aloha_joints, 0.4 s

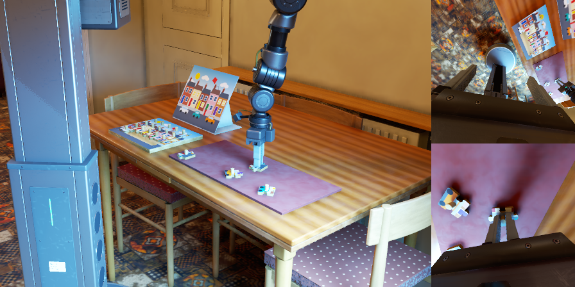R joints 33 78 -120 97 -4 -17 -150, 125 -563 806, 0 0 -100, 92 -38 0, 12. L joints 122 2 -94 132 -66 22 -137, 316 27 1257, 0 0 -100, 0 -100 0, 110. Torso joints 931. Base. Camera -1392 -494 1420, 94 4 -34, 5 -100 1
[2.122, 0.042, -1.635, 2.305, -1.156, 0.376, -2.388, 1.00, 0.584, 1.359, -2.094, 1.690, -0.072, -0.294, -2.624, 0.11, 0.931, 0.000, 0.000, 0.000]

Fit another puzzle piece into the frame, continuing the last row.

[2.122, 0.042, -1.635, 2.305, -1.156, 0.376, -2.388, 1.00, 0.592, 1.378, -2.091, 1.711, -0.083, -0.299, -2.630, 0.00, 0.931, 0.000, 0.000, 0.000]
